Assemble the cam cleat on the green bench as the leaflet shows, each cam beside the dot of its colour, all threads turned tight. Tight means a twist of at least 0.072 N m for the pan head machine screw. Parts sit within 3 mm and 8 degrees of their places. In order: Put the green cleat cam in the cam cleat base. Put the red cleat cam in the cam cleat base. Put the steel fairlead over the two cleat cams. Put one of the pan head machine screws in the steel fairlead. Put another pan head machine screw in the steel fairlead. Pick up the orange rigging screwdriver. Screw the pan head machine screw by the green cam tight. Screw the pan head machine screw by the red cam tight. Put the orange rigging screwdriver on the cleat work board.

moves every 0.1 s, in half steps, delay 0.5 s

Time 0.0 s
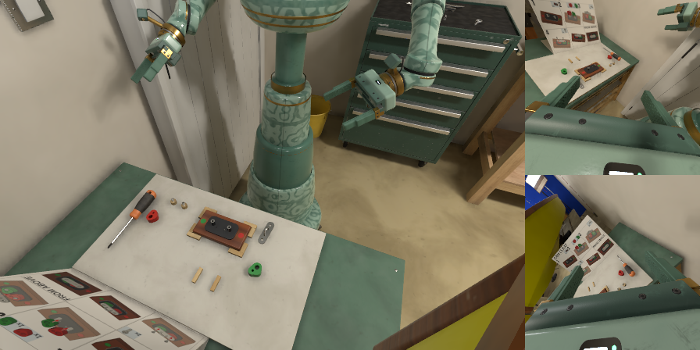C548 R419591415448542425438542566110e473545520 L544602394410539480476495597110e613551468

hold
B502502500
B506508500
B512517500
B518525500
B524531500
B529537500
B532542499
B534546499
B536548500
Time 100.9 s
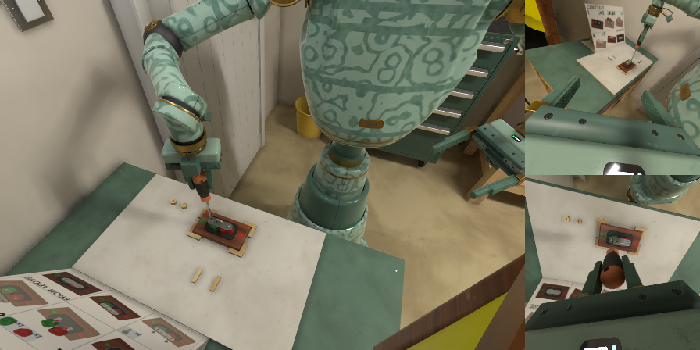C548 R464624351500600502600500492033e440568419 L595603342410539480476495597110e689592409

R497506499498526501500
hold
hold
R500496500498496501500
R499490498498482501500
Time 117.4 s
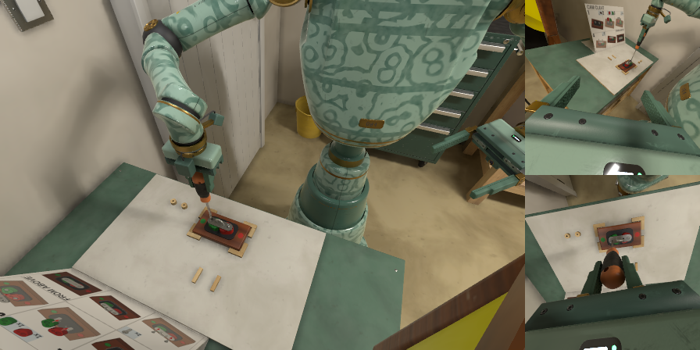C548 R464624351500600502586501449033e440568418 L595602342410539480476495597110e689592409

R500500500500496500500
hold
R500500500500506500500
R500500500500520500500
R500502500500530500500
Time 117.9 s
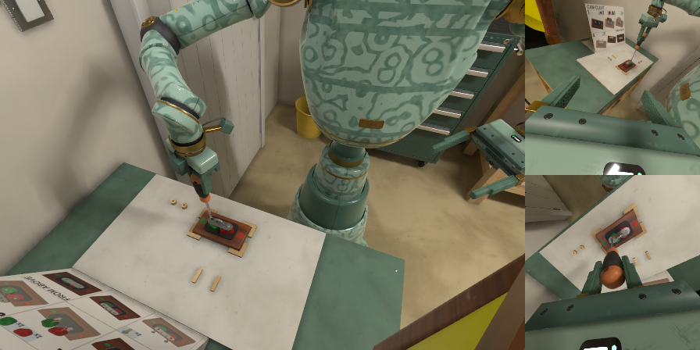C548 R464624351500600502577501436033e440567418 L594603342410539480476495597110e689592409

R500502500500532500500
R500502500500524500500e503506501
R500502500500512500500
hold
hold
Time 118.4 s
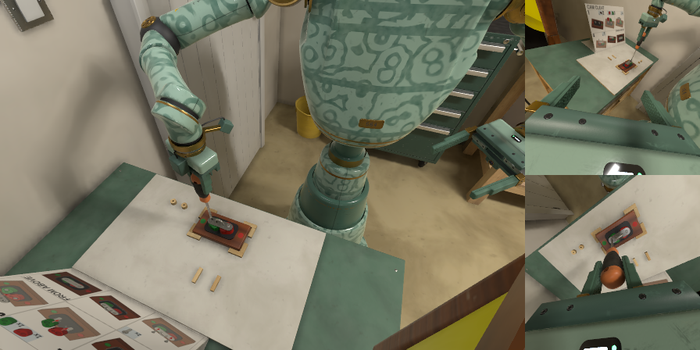C548 R464624351500600502572501430033e439566418 L594603342410539480476495597110e689592409

R500502500500492500500
R500500500500482500500
R500488500500474500500
R501476502499464498500
R503474501499436498500
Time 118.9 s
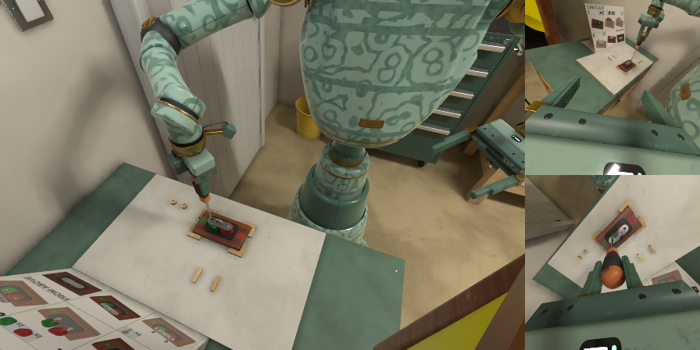C548 R464624351500600502561502421033e440567418 L594603342410539480476495597110e689591409

R502482499499408498500
R502486499499394498500e504510500
R500488500500392500500e505516502
R503490501500392500500e505514498
R506492499500392500500e507516497
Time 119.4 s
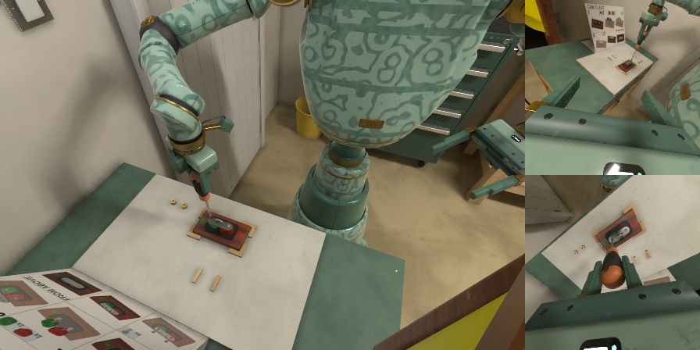C548 R464622351500600502576501435033e439566418 L594603342410539480476495597110e689592409

R507496497500392500500e509520496
R510500498500392500500e511524495
R512500497500392500500e511524495
R512498497500392500500e513524494
R510498498502392499500e514526496
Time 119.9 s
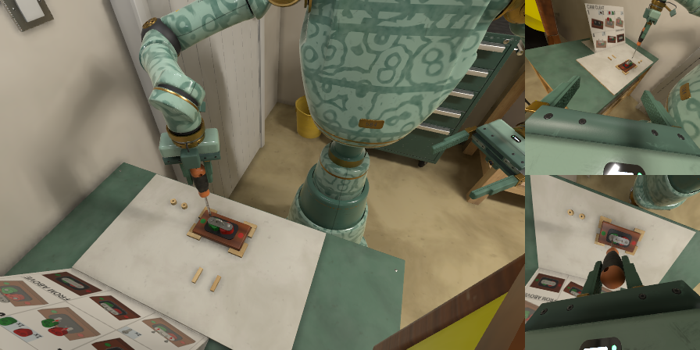C548 R465618351500600501597500524033e440568418 L594603342410539480476495597110e689592409

R510500498502392499500e515528495
R510500498500392500500e517528494
R513500499500392500500e518528496
R513500499500392500500e519528494
R510498498500392500500e508514494
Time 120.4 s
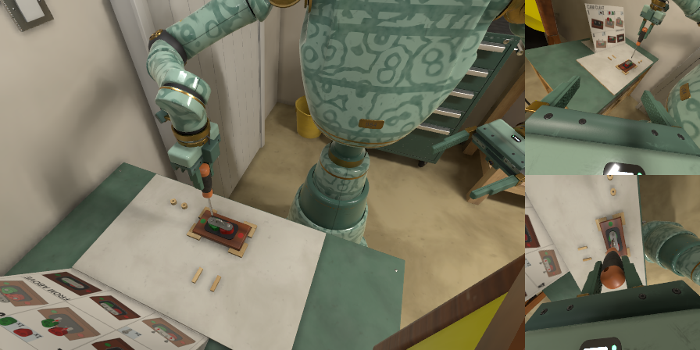C548 R467617350499600500530500595033e443574417 L594602342410539480476495597110e689592409

R510500498502390499500e504506494
R510498498502392499500e501500493
R510498498499392498500e498496496
R512500497499392498500e500498496
R510500498502392499500e501500493
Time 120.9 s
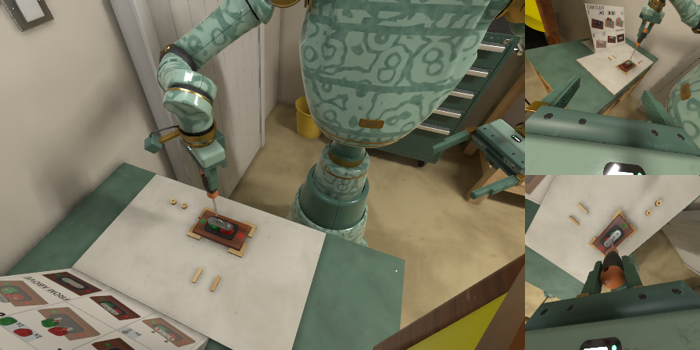C548 R470617350499600500427500568033e448582415 L594603342410539480476495597110e689592409

R510498498502396499500
R508498499499412498500
R506500499500436500500
R504500500500466500500
R502498499500488500500
